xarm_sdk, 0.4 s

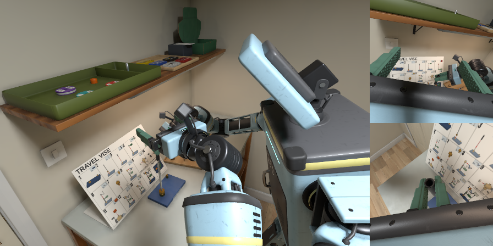R 546 -104 281, 60 50 -63, 64 -77 0, 14. L 450 105 526, 73 -67 -7, -68 -74 1, 110. Base. Camera 310 551 782, 14 -87 -48, -99 -15 -4
right.set_servo_cartesian([546.0, -104.1, 281.0, 179.6, -50.8, 40.2])
right.set_gripper_position(112)
left.set_servo_cartesian([450.3, 104.7, 526.1, 173.0, -85.9, -35.6])
left.set_gripper_position(850)
base.move(0.0, 0.0, 0.0)

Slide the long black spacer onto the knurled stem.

right.set_servo_cartesian([545.9, -104.2, 266.6, 179.5, -50.8, 40.3])
right.set_gripper_position(0)
left.set_servo_cartesian([450.1, 104.7, 526.1, 173.0, -85.9, -35.6])
base.move(-0.2, 0.0, 0.0)
